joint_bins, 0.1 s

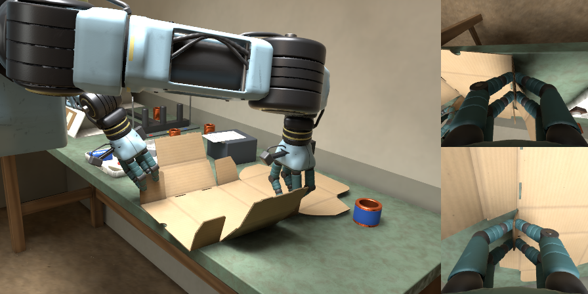R joints 84 26 -103 69 90 -68 -46, 572 -129 64, 6 7 -100, 0 100 7, 0, tips 18 -6 130, 19 7 131, -19 6 130, -19 -6 130. L joints 36 54 -76 139 -157 81 173, 353 122 55, 43 -11 -90, 1 99 -12, 0, tips 18 5 130, 19 -7 130, -19 -6 130, -19 7 130. Torso joints 758. Base. Camera -54 -715 454, 56 76 -32, 81 -58 4

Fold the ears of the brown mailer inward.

130 133 123 146 107 133 150 1 128 128 128 128 128 128 128 128 128 128 128 128 128 128 128 128 128 128 128 0 128 128 128 128 128 128 128 128 128 128 128 128 128 128 128 128
